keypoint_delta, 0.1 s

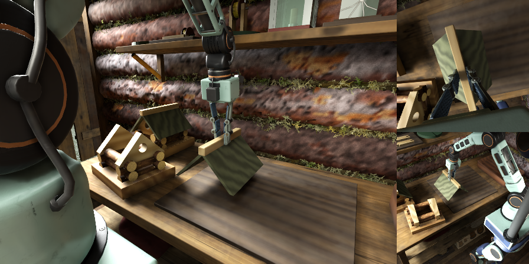R 73 213 645, 7 99 11, 81 0 -58, 21. Base. Camera 391, 0 29 96, 100 1 0

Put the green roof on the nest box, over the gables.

R473460497509500486477500516 B500500500
